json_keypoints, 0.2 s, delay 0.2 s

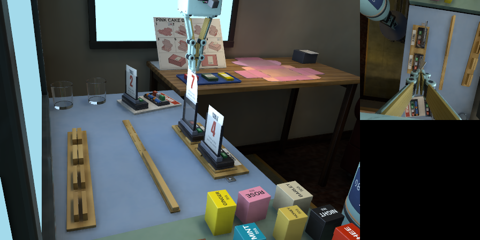R 656 -292 1143, 0 0 -100, 94 33 0, 0. Base. Camera 771 753 1402, -7 -91 -41, -100 5 7
{"arm": {"points": [655.9, -291.8, 1263.3, 646.3, -295.2, 1143.3, 665.2, -288.6, 1143.3]}, "base": [0.0, 0.0, 0.000]}

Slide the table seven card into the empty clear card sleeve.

{"arm": {"points": [656.5, -292.4, 1207.6, 647.0, -295.9, 1087.6, 665.9, -289.3, 1087.6]}, "base": [-0.1, -0.1, 0.000]}
